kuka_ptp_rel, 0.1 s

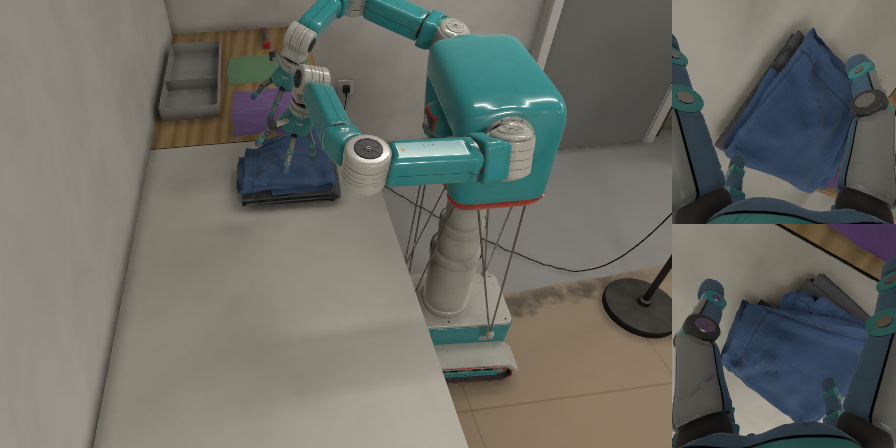R joints 102 52 -85 95 -94 77 79, 560 -174 188, 36 -3 -93, -91 22 -36, 126, tips 0 -72 124, 92 0 112, 0 70 124, -92 0 112. L joints 92 32 -64 89 -106 90 73, 534 39 183, 34 -6 -94, 94 -2 35, 126, tips 0 72 123, 96 0 109, 0 -73 123, -96 0 108. Torso joints 364. Base. Camera 477 1123 946, -5 -72 -69, -100 7 0

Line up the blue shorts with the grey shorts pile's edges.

; hold
